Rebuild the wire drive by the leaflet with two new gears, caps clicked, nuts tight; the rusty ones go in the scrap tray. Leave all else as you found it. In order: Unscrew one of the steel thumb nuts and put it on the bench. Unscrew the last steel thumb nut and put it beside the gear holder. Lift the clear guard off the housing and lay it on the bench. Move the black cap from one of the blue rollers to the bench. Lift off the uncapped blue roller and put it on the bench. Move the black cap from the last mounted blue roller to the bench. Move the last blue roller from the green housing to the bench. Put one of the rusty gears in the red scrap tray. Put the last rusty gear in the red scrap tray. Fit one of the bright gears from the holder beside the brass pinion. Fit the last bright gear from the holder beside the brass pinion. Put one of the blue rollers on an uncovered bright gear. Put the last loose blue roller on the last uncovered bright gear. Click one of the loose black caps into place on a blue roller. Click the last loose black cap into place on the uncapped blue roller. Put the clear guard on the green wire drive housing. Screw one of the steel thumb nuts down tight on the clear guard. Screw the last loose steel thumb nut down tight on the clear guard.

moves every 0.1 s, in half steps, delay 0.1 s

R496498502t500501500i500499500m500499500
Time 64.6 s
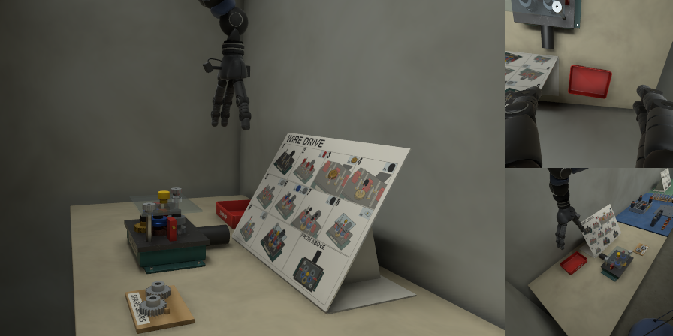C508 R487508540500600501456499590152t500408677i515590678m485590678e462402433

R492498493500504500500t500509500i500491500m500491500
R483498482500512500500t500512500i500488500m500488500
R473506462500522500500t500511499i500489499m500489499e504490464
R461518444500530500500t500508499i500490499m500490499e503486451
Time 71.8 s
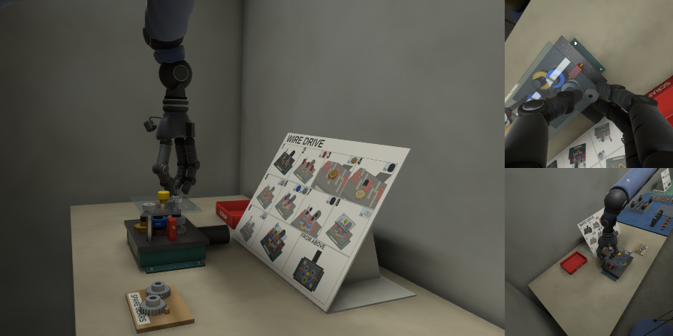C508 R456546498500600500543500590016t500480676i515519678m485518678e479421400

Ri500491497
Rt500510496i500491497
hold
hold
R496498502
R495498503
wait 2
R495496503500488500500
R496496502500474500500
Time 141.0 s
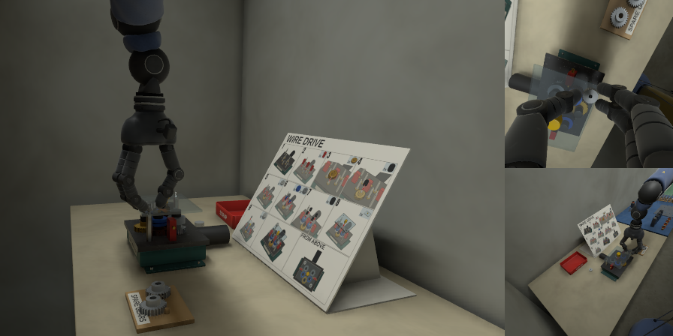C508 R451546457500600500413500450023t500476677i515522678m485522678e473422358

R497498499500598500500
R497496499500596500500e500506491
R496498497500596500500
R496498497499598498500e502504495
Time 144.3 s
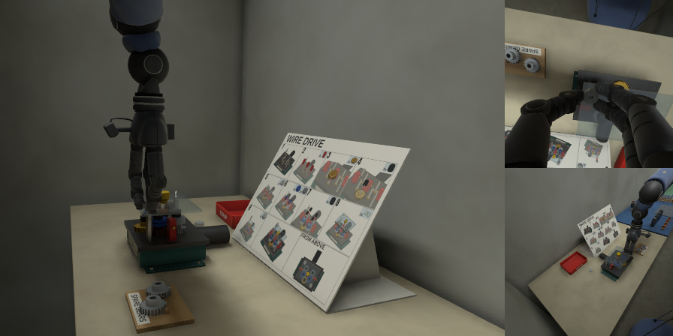C508 R450546456500600500444500583014t500481677i515518678m485518677e473423357

R497498504500400500500
R497496504500400500500e499500498
R496496505500402500500
R496496505500402500500e499498498
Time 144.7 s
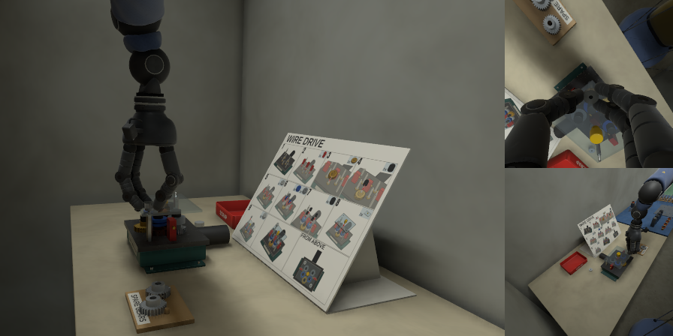C508 R451546456500600500401500516014t500482677i515518678m485518677e473422358

R495496503500400500500
R495496503500398500500e498500496
R495498503500400500500
R495496503500402500500e498500496
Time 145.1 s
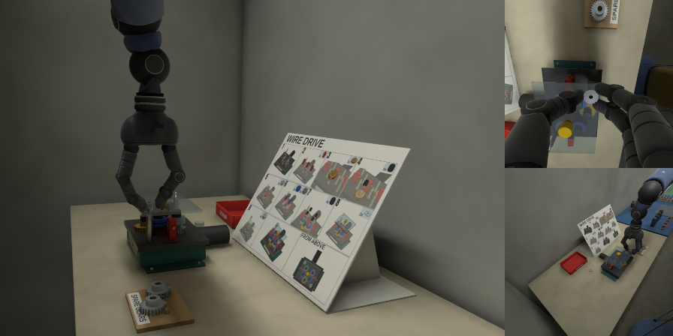C508 R451546457500600500416500446014t500482677i515518678m485518677e473422359

R494496501500402500500
R494498501500400500500e498498496
R494498501500400500500
R494496501500402500500e498500496
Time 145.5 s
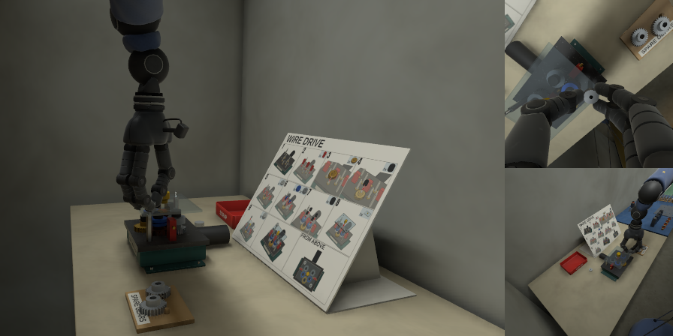C508 R450546457500600500473500404014t500482677i515518678m485518677e472421359

R496496500500400500500
R496496500500402500500e497500495
R496496500500426500500
R496492500500464500500
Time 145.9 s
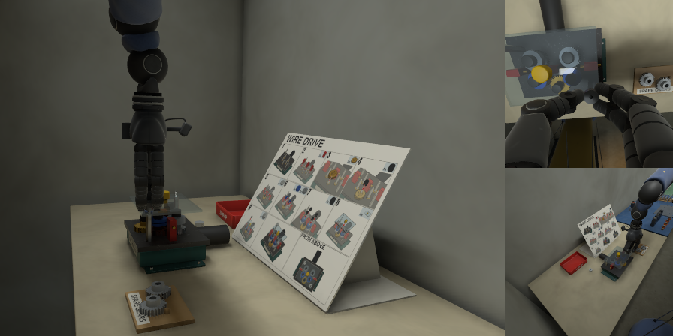C508 R450546457500600500542500409014t500482677i515518678m485518677e472420360

R497492499
hold
hold
R496486502
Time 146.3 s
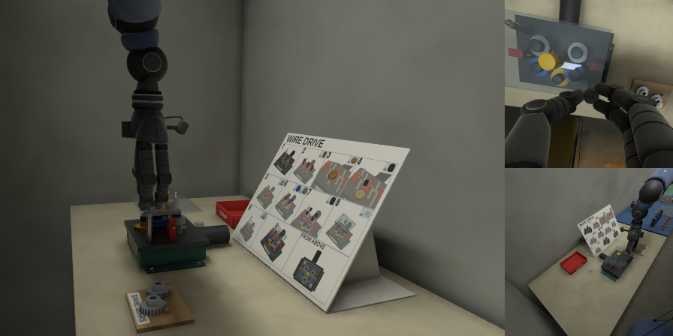C508 R450545457500600500550500413014t500482677i515518678m485518677e472420359

R498474501
R505468493
R516470483
R535486463498502501500e484510445
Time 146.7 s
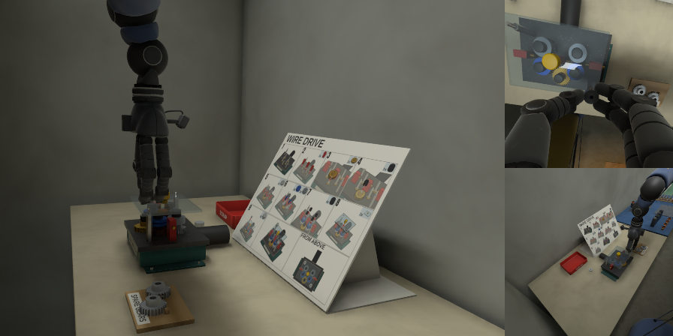C508 R451540456500600501549501413014t500482677i515519678m485518677e469418355

R553506447e486526431
R562524438500504500500e489542424
R564538437i500491496m500492498
R560548439499502498500
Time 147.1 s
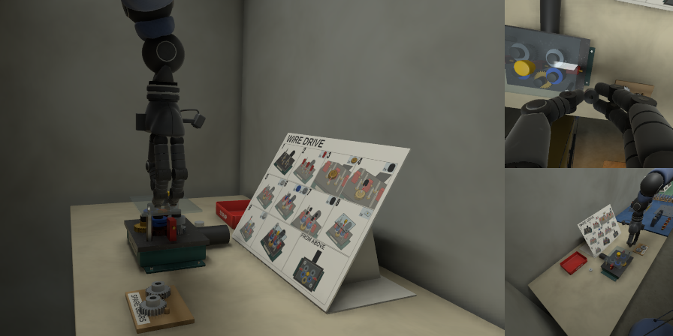C508 R462543444499600501548501412014t500482677i515519678m485518677e467425340

R558554440498502496500
R555558446e494552451
R552564448499502498500e494550455
R545572453499502498500e499552464
